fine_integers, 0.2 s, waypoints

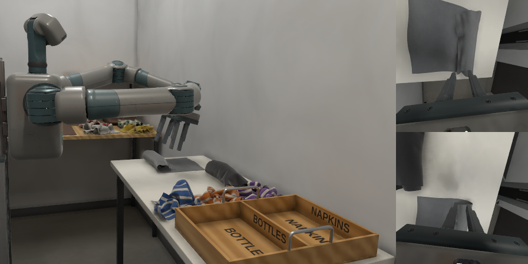R 601 22 116, -25 0 -97, -97 2 25, 26. L 608 253 104, -35 -1 -94, -91 -24 34, 37. Base. Camera 32 -1506 445, 40 90 -16, 92 -40 4
60085,2161,11598,20675,-21042,-2677,2608,60775,25326,10425,22735,-17791,-3945,3718,0,0,0

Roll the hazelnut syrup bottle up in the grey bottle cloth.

58493,-1509,13598,21317,-21616,-1548,2608,59521,23690,11425,26042,-14668,-3110,4418,0,0,-3
